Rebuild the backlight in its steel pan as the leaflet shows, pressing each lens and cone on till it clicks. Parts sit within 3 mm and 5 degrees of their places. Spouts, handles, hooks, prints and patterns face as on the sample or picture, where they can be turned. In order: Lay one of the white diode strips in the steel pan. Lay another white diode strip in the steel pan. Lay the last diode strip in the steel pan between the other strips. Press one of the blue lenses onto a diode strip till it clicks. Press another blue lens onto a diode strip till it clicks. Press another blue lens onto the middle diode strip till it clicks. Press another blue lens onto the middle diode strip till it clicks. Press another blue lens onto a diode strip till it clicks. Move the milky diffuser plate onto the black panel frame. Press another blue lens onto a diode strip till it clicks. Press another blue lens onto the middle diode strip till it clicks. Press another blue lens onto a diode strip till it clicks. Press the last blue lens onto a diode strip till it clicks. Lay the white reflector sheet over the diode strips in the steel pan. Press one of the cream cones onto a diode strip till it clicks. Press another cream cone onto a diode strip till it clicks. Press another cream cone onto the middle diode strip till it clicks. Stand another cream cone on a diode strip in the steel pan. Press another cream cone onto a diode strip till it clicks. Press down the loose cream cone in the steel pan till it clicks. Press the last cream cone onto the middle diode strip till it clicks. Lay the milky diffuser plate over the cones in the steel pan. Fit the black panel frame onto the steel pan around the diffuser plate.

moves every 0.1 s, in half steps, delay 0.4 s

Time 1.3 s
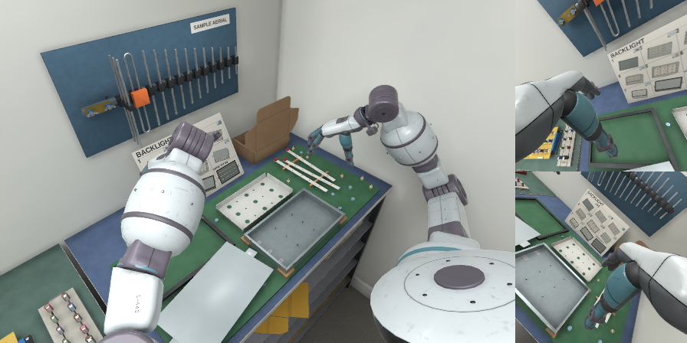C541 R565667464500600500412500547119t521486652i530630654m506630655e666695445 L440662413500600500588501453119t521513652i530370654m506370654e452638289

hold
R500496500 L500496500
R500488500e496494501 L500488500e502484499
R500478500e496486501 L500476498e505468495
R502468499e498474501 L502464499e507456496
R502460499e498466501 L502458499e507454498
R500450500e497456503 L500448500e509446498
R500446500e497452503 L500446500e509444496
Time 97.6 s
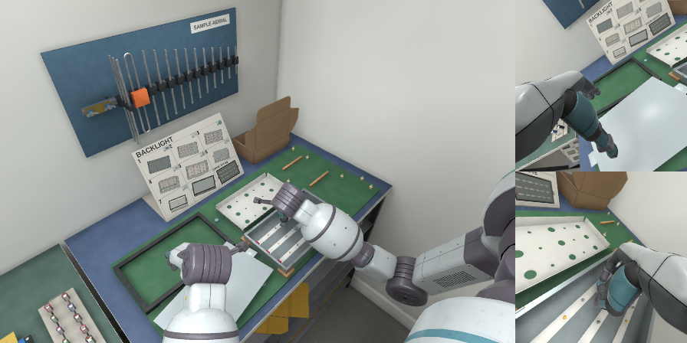C541 R530727444500600500534500594001t525542633i528571635m509555579e617720376 L459695362500600500571500430119t521514652i530370654m506370654e483687238

R505506503
R509514506
R505518505
R501516502
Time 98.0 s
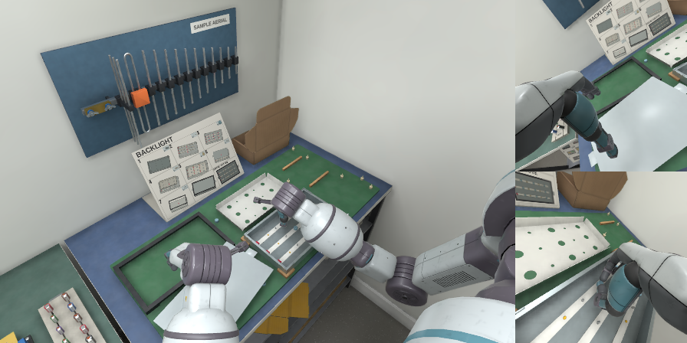C541 R530727444500600500534500594001t525542633i528571635m509555579e617720376 L459695362500600500571500430119t521514652i530370654m506370654e483687238

R500510500
hold
hold
R500504500t501510496i501490495m500501500e503500505
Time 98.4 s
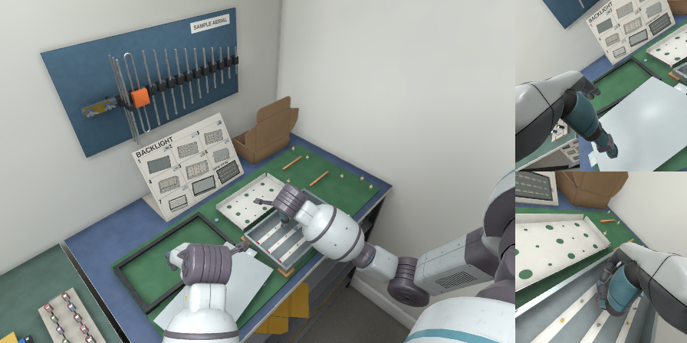C541 R531730445500600500534500594001t525542633i528571635m509555579e619720376 L459695362500600500571500430119t521514652i530370654m506370654e483687238

R500508500t502517492i503484491m500501501e505500505
R500512500t503520490i504481489
R500518500
R500526498m500500499
R500530500t502521490
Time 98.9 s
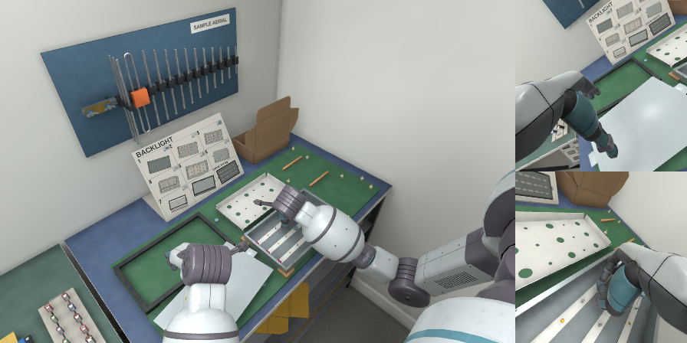C541 R531731445500600500534500594001t525542633i527571635m509555579e619720376 L459695362500600500571500430119t521514652i530370654m506370654e483687238

R500532500
hold
hold
hold
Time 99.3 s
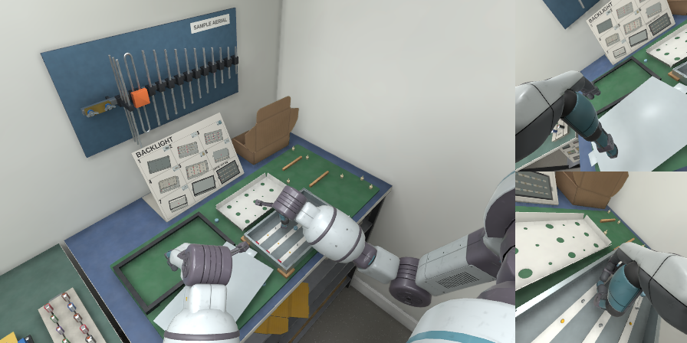C541 R531731445499600501534500594002t525542633i527571634m509556579e620720376 L460695362500600500571500430119t521514652i530370654m506370654e483687238

R500518500
R500508500t502516493i503485493
R500504500t501505498i501495498
R500500500t500500499i500500499
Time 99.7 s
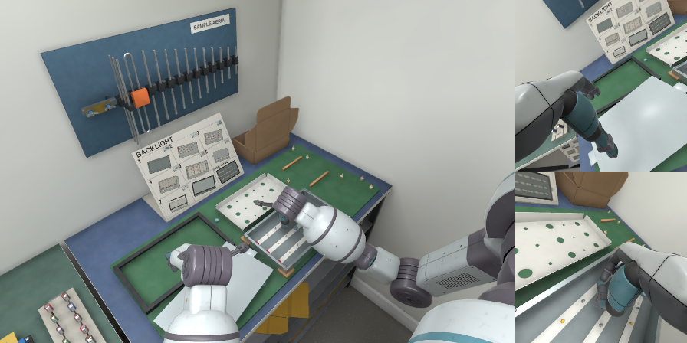C541 R531732445499600501534500594002t525542632i527571634m509556578e620720376 L460695361500600500571500430119t521514652i530370654m506370654e483688238

Rt499499500i499501500
Rt500498500
R500498500t500498500i500502500
Rt500497500i499504500m500499503
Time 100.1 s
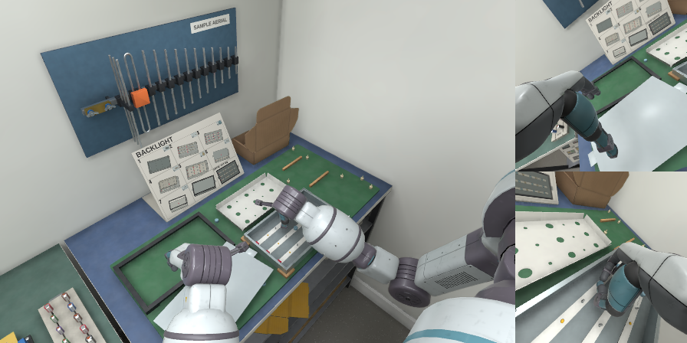C541 R531731445500600500534500594002t525542633i528571634m509556578e620721376 L459695362500600500571500430119t521514652i530370654m506370654e483688238

Rt500499500i499505500m500498508
Ri500504501m500498509
Ri500502501m500499509
Rm500501506
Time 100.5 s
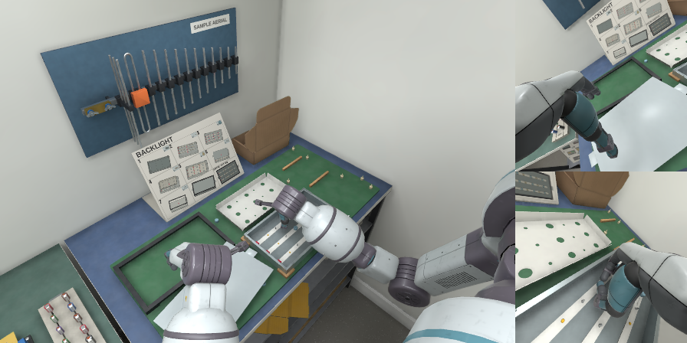C541 R531731445500600500534500594004t524540633i527572634m509556578e619720376 L459694362500600500571500430119t521514652i530370654m506370654e483687238

R500504498t500500501m500501504
hold
hold
Rm500500501
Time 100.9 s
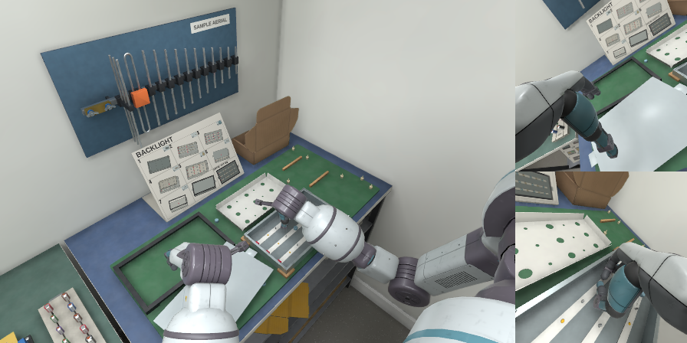C541 R531731445500600500534500594006t524539633i527577635m509553588e619720376 L459695362500600500571500430119t521514652i530370654m506370654e483687238

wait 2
Lm500501500
Li498500500m500518500
Li495500500m501556481
Li493500499m502566457
Li494500499m502549444
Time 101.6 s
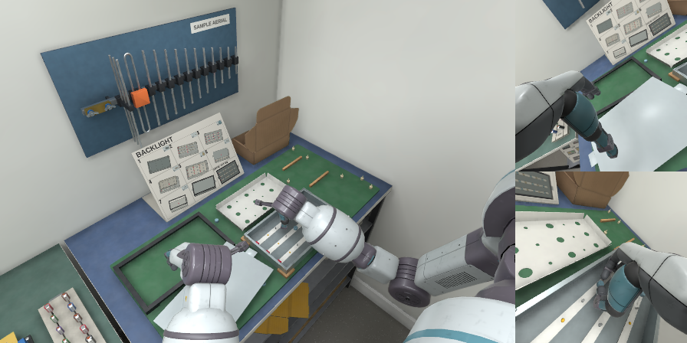C541 R531731445500600500534500594007t524539634i527578635m509554593e620720376 L459695362500600500571500430119t521514652i530370654m506370654e483687238

Lm502520459
hold
hold
hold
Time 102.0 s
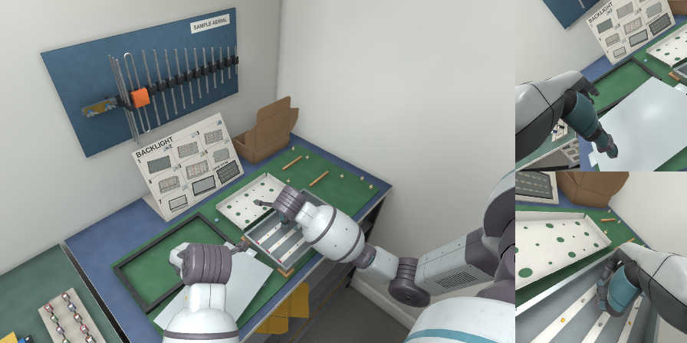C541 R531731445500600500534500594007t524539634i527578635m509554593e620720376 L459695362500600500571500430091t521514652i524371653m507435623e483687238

R500484500t500496500i499504500 L495512486500498500500t500497501i500511502
R499464498t500493500i499507500 L488522472500496500500t500494501i500514502
R490450489500490500500t500490500i499510500 L483530461500494500500t500491501i500515501
R482448479500480500500t500490500i499510500e497492522 L480534456500492500500t500490500i500511500
